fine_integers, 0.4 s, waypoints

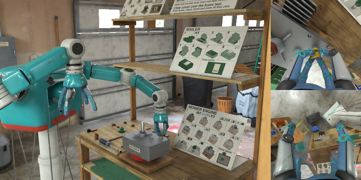R 389 -326 480, 0 1 -100, 0 100 1, 126, tips 0 -73 123, 72 0 123, 0 72 123, -72 0 123. L 570 255 177, 4 -1 -100, 67 74 2, 17, tips 0 18 124, 11 0 122, 0 -13 123, -7 0 122. Base. Camera 906 -1187 751, -31 93 -21, 95 32 -2
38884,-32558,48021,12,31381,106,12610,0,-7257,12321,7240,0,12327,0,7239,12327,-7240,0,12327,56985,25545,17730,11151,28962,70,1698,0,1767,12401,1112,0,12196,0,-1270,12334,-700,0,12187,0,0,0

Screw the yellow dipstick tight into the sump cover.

38749,-32563,48035,23,31425,9,12610,0,-7253,12323,7235,0,12329,0,7235,12329,-7235,0,12329,56775,25561,17719,12115,28769,184,198,0,191,11589,-475,0,11200,0,601,11171,714,0,11213,32,27,-8
